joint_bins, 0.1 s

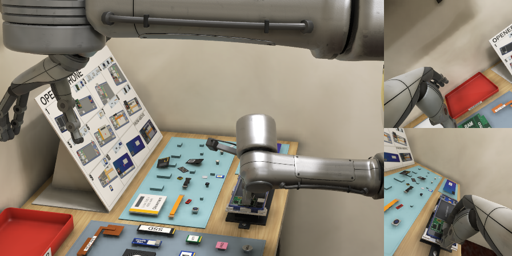R joints -13 6 -21 112 -38 -106 111, 366 -330 49, 13 -4 -99, -15 -99 2, 3, tips 17 37 122, 18 66 124, 7 47 77, -11 43 69. L joints 89 32 -83 85 -123 70 -101, 673 -25 310, 0 0 -100, -100 0 0, 104, tips 9 10 133, 25 -112 135, 6 -113 135, -11 -113 131. Torso joints 882. Base. Camera 195 876 736, 22 -89 -39, -97 -23 -2

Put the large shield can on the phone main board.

128 128 128 128 128 128 128 2 128 128 128 128 128 128 128 128 128 128 128 128 128 128 128 128 128 128 128 255 128 128 128 128 128 128 128 128 128 128 128 128 128 128 128 128
